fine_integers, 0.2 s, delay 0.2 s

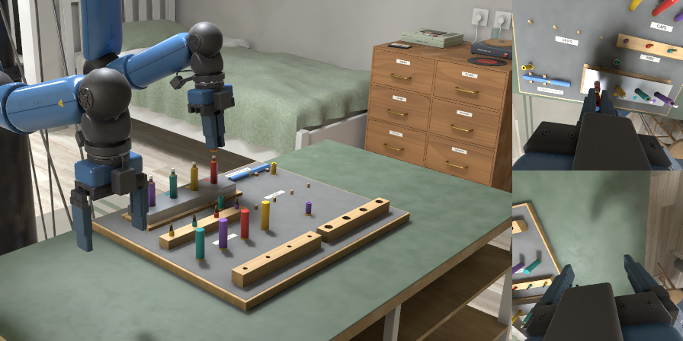R 611 -187 975, 0 0 -100, 0 -100 0, 94. L 391 252 967, 14 0 -99, 1 -100 0, 11. Base. Camera 1453 -784 1474, -63 69 -36, 73 68 3
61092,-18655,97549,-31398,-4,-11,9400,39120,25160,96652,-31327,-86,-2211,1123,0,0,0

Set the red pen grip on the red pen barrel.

61092,-18658,97555,-31399,-8,6,9400,39205,25167,96461,-31327,-85,-2212,766,2,-3,-1
